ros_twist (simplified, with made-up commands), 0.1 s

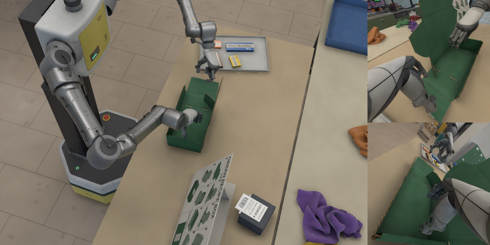R 575 -63 83, 14 1 -99, 16 99 3, 75, tips 11 3 134, 25 94 135, 7 94 135, -11 99 131. L 538 221 107, -29 -31 -90, -87 48 11, 34, tips 13 -15 127, 17 -84 125, 6 -47 80, -11 -44 71. Base. Camera 906 -1062 1713, -19 52 -83, 94 35 1

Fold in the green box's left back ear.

right_twist: {linear: {x: -0.003, y: 0.021, z: -0.138}, angular: {x: 0.02, y: 0.23, z: -0.09}}
right_gripper: {position: 0.072}
right_thumb: {thumb_x: 0.000, thumb_y: 0.000, thumb_z: 0.000}
right_index: {index_x: 0.000, index_y: 0.000, index_z: 0.000}
right_middle: {middle_x: 0.000, middle_y: 0.000, middle_z: 0.000}
right_ring: {ring_x: 0.000, ring_y: 0.000, ring_z: 0.000}
left_twist: {linear: {x: -0.008, y: 0.055, z: -0.028}, angular: {x: -0.31, y: 0.52, z: 0.52}}
left_gripper: {position: 0.033}
left_thumb: {thumb_x: 0.004, thumb_y: -0.012, thumb_z: -0.008}
left_index: {index_x: 0.000, index_y: 0.000, index_z: 0.000}
left_middle: {middle_x: 0.000, middle_y: 0.000, middle_z: 0.000}
left_ring: {ring_x: 0.000, ring_y: 0.000, ring_z: 0.000}
cmd_vel: {linear: {x: 0.000, y: 0.000}, angular: {z: 0.00}}
